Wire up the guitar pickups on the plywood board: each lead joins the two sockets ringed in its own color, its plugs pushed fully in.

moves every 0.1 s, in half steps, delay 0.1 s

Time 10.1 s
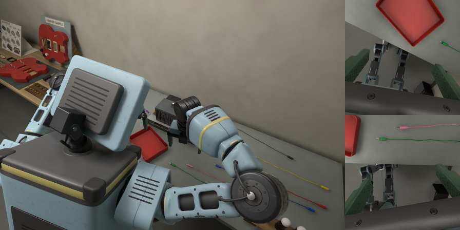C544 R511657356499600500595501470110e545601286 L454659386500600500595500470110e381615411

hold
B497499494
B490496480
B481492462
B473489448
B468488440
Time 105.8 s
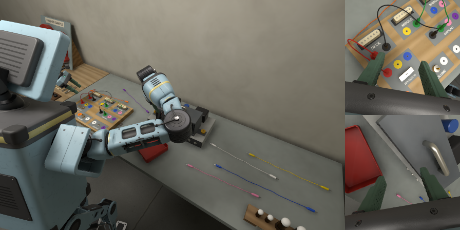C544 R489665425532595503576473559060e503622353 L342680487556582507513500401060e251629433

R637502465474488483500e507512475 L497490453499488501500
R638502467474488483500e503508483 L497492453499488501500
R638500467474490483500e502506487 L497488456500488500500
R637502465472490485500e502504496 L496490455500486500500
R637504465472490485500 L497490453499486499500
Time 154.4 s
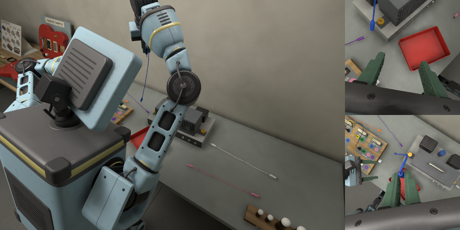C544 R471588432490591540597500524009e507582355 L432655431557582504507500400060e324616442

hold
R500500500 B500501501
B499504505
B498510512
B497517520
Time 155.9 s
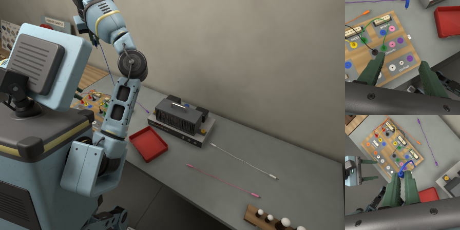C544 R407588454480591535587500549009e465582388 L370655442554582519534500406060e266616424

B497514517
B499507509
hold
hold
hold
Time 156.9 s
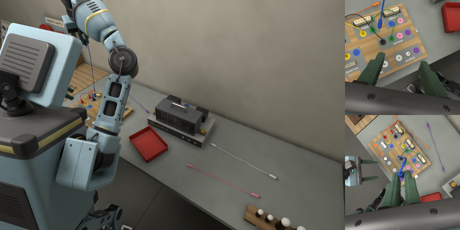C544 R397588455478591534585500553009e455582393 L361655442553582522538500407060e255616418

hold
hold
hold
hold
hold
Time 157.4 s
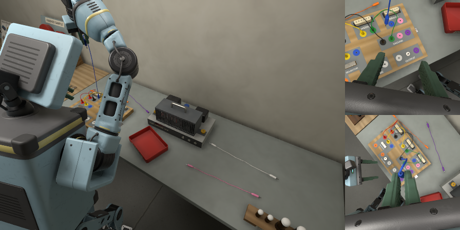C544 R397588455478591534585500553009e455582393 L361655442553582522538500407060e255616418

hold
hold
hold
hold
hold
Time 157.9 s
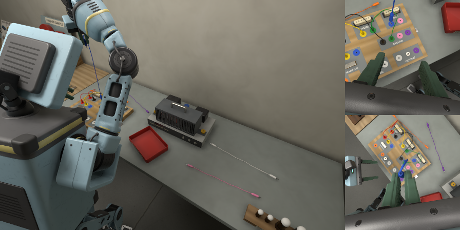C544 R397588455478591534585500553009e455582393 L361655442553582522538500408060e255616418

hold
hold
hold
hold
hold
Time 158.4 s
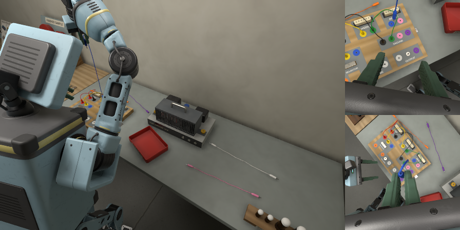C544 R397588455478591534585500553009e455582393 L361655442553582522538500408060e255616418

hold
hold
hold
hold
hold
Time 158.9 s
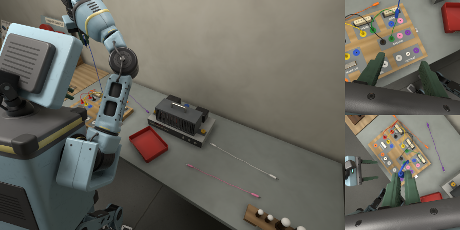C544 R397588455478591534585500553009e455582393 L361655442553582522538500408060e255616418

hold
hold
hold
hold
hold
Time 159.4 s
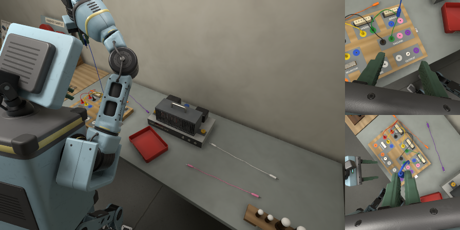C544 R397588455478591534585500553009e455582393 L361655442553582522538500407060e255616418

hold
hold
hold
hold
hold
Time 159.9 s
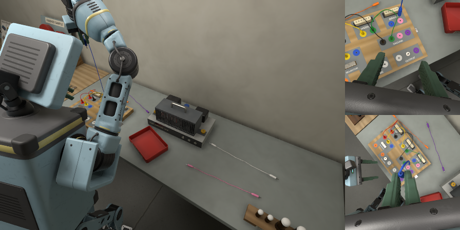C544 R397588455478591534585500553009e455582393 L361655442553582522538500407060e255616418

hold
hold
hold
hold
hold
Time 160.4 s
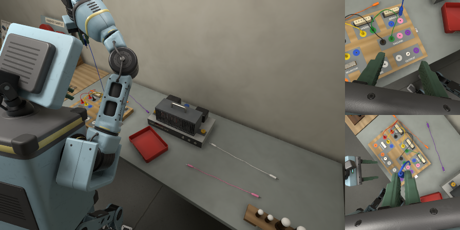C544 R397588455478591534585500553009e455582393 L361655442553582522538500407060e255616418

hold
hold
hold
hold
hold
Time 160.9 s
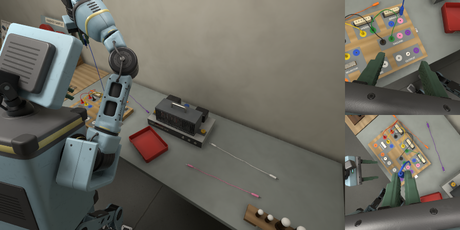C544 R397588455478591534585500553009e455582393 L361655442553582522538500407060e255616418

hold
hold
L524516514500500500490
L550534530
L575552545
L589560554
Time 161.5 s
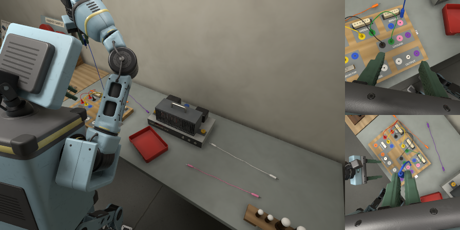C544 R397588455478591535585500553009e455582393 L366659444553582522538500407060e259616423

L594564557e593514559
L589560554500500500490
L575548545
L561538536
L544526524
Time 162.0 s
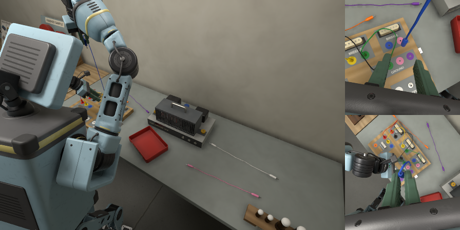C544 R397588456478591534585500553009e455582393 L389674458553582521538499407040e283621437

L532518517
L517508509
L506502503
hold
hold
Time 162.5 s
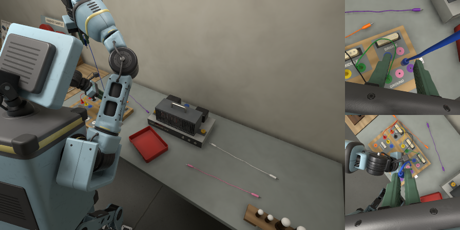C544 R397588455478591534585500553009e455582393 L397678462553582521538500407040e291624439

L499500501500500500460
hold
hold
hold
hold
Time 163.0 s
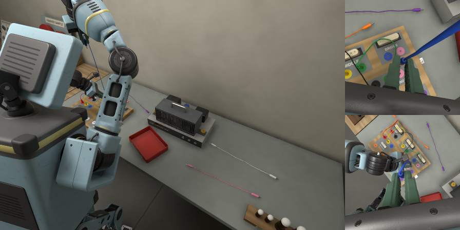C544 R397588455478591534585500553009e455582393 L396678462553582521538500407009e290624439

hold
R500516503 L494502503
R501546510504502502500 L481504509
R502578520506504503500 L468506513
R503602527507504504500 L460508518500502500500
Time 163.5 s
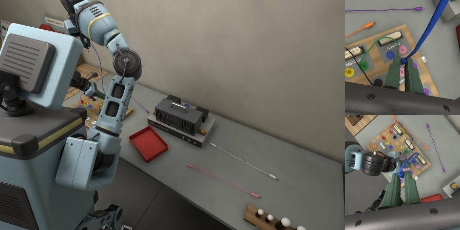C544 R397595457478590537585500552009e458585394 L394679463553582521538500407009e289624439

R502616528507504504500e552558515 L451510524e461502487
R502622528507504504500e546558512 L444510528500504500500
R502622528507504504500e539562513 L438508527
R502624528507504504500e536566513 L434514529501504501500
R503620530508504506500e531564510 L435514530e475510488
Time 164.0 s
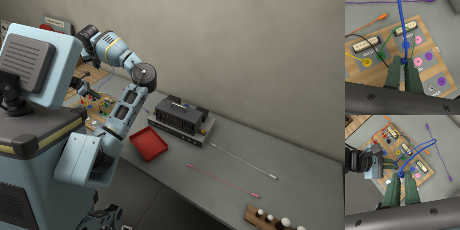C544 R397624463476587542587499550009e471601398 L381681469554582520535500406009e278626435

R505618528508504506500e525564509 L437512529500502500500e457512477
R502614526507502504500e518560508 L438510527501502499500e458514476
R502616520506502503500e514562509 L437520526500504500500e465518480
R499604517506502503500e511556506 L441516528
R501600513503502503500e505552506 L444520525500502500500
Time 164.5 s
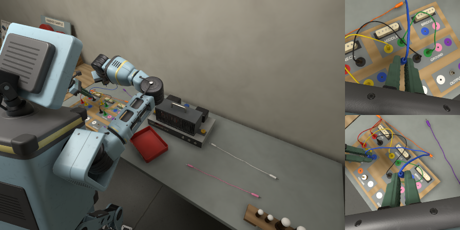C544 R398659470474583549588500547009e477618401 L362685478554582519532500405009e266629429

R503592509501502501500 L452522522500502500500
R503586506 L458528520500502500500
R501586504 L470538514
R500578503 L484540509
R501578501e499538501 L494540503
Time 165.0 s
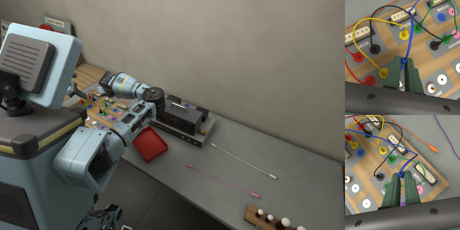C544 R398683472473582550588500547009e478631402 L352693483555582518531500405009e261634426

R501576501501502501500e497536500 L497536500
R500568500 L500528500
R499554501 L500524500
R500538500 L500518500
R500516500 L500508500
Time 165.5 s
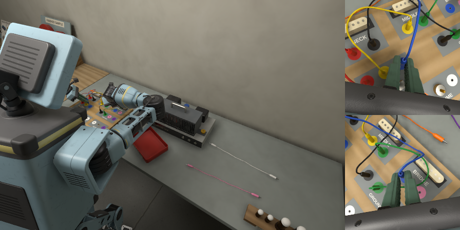C544 R398701472473582551589501546009e477642402 L351702483555582518531500405009e262638426

L500502500
hold
hold
R501504501 L501504499
R501510501499500499500 L503508497
R503516500 L502512496501500499500
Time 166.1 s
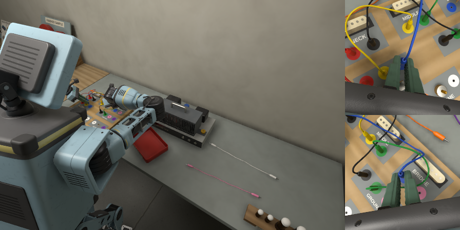C544 R398702472473582551589500546009e476643402 L351702483555582518531500405009e262638426

R503518500499500499500 L500514497
R503516500 L500514497
R500514500 L501514499
R500514500 L500514500
R500514500 L499512501
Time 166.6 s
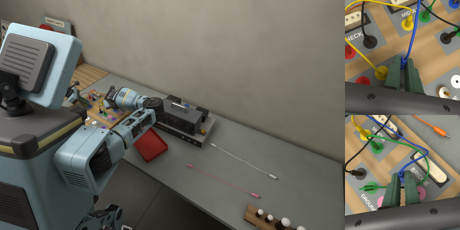C544 R399707472474583550589500546009e476645402 L352706482555581518531500405009e262640426

hold
hold
hold
hold
R501510501 L499512501
R501518501 L497518500
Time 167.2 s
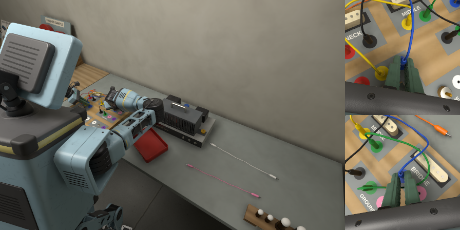C544 R399708472474582550589500546009e476646402 L352707482556581518531501405009e262641426

R503524500 L497522500
R503524500 L497524500
R503528500 L496528501
R503532500e496506504 L494532500
R503536500 L494536500e505504506
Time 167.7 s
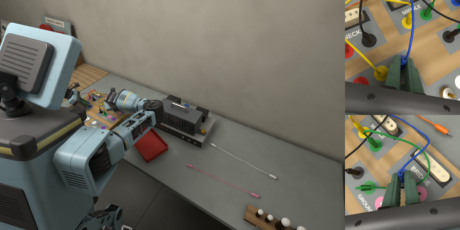C544 R399709472473581552589500546009e476648401 L352709482557580519531501405009e262642426

R504536499 L494534500
hold
hold
R503516500 L497516500
R501504501 L499504501
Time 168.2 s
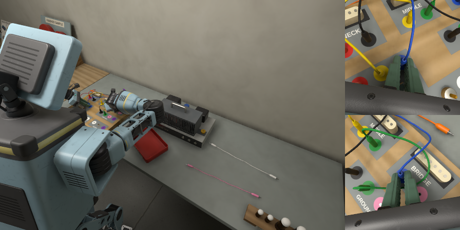C544 R399711472473581552588500547009e476648401 L352710482557579520531501405009e262642426

R501500501 L499502501
R500500500496500498512 L500502500500500503512
R500500500499500499500
hold
hold
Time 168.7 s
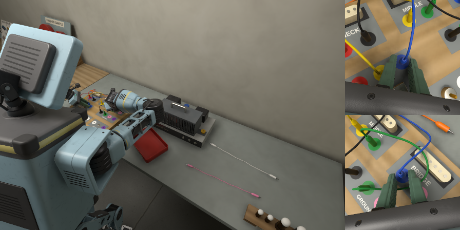C544 R399710472474583550589500546021e476647402 L352710482556581519531501405021e262642426

R501500499 L499500501
R503492494 L497496500
R508480488 L494492497
R509466481 L492488497
R512454475 L489486497
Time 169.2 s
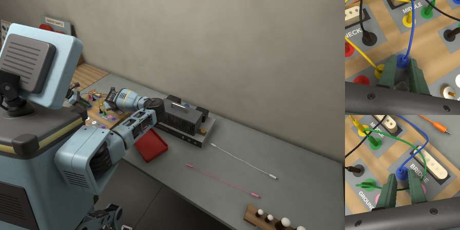C544 R400707470474583550589500546021e477646401 L351708482555581519531501405021e262641426

R515434472e527458485 L489482494
R518416470499502501539e530448483 L488478492
R532410467493510510500e544452470 L483472494
R551418466485520522500e557468455 L482468492
R576432470476534536500e572484436 L483456494
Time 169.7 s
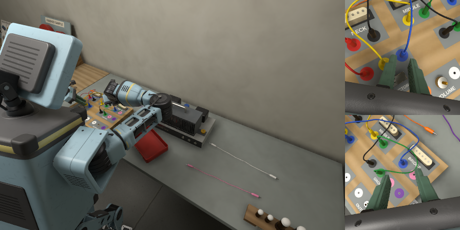C544 R406687462472583549591506541049e485635396 L347702481555581519531501405021e258639423

R596452471467546547500e577500421 L485450492
R603464473461550552500e574508415 L486448491
R601462474458552552500e563506415 L488444490499500499539
R600466473456552549500e551506420 L492452477497500500500
R600460473454550548500e539500428 L501448469
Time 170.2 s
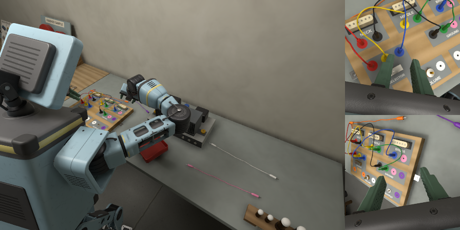C544 R432674455455581538585552491060e504634376 L343688478556581519531501405037e253634419

R602468471450548546500e532502437 L513464455499498501500
R601462474449546545500e525496447 L523466448500496500500
R600464473446546542500 L528476444499496501500
R601462474442546540500 L529478443499496501500
R601464474441544539500 L529480443500496500500
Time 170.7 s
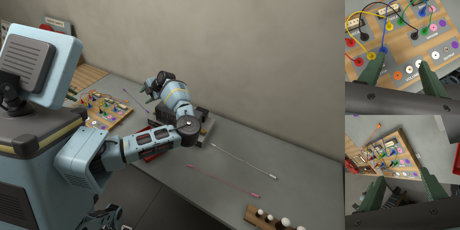C544 R456665448439574528547562437060e512634359 L347679467554582520533500406060e250630416

R599466474439540537500 L529480446500496500500
R599464474436538534500 L526482451e506484503
R594466475438536530500 L523486457499498501500
R583470478445530526500 L520488465
R566480483455524520500 L515492472499498499500
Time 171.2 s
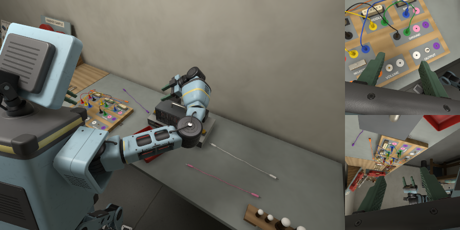C544 R486654440422561515495517402060e513632356 L354674452553582522537501407060e250626416

R536490491474512510500 L508494485
R510498499491504503500 L500498494500500500500
hold
hold
hold
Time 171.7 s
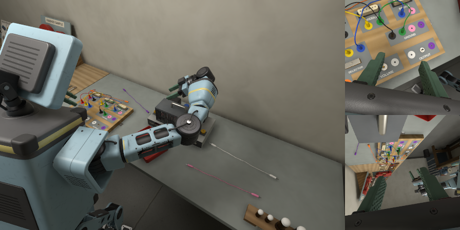C544 R492652438419558512485500401060e512631359 L355673449553582522537500407060e251626417

hold
B499499496
B494497484
L501500499 B488494467
B482491451
B478489440
B476488434
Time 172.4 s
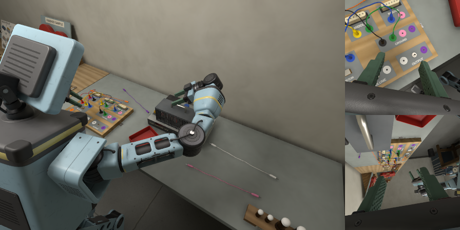C544 R502652422421558519477500403060e515631341 L367673445555582517529500404060e260626422

L500500500 B476489434
B478490440
B482491450
B488493464
B494497481
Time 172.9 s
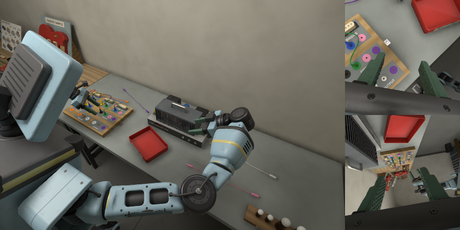C544 R521652376427558537455501411060e515631295 L395673429557582504507501400060e285626431

hold
hold
hold
hold
hold
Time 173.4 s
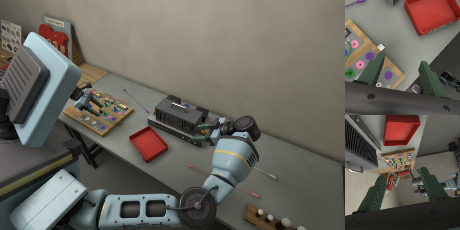C544 R523652370428558539453500412060e514631289 L398673427557582502503500400060e289626433

hold
hold
R499530501
R499562501
R501590501
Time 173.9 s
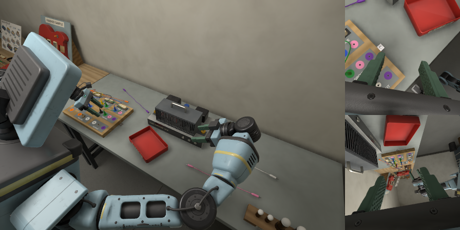C544 R523654370428558539452500412060e514632288 L398673427557582502503500400060e289626433

R500602503
R500610503500500503500
R500606503e498532513
R501600501
R501596501
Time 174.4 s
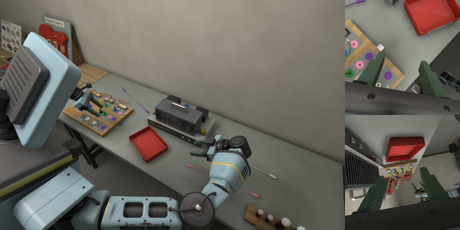C544 R523681370427557538453500412060e514642289 L398673427557582502503500400060e289626433

R501598501
R500592503
R499576501
R500558500
R501530501
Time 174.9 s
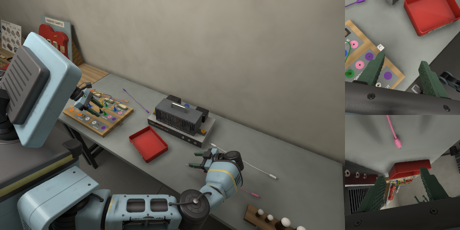C544 R522706370427557538453500412060e512652294 L398673427557582502503500400060e289626433

R501510501
hold
hold
R499508499500500500462
R499518499
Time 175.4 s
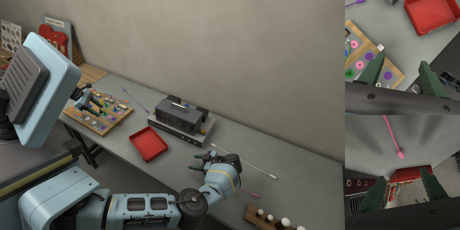C544 R523710370427557538453500412060e512654296 L398673427557582502503500400060e289625433

R497528500
R496532501
R493530501
R492526500499502499500
R494522500e500502500
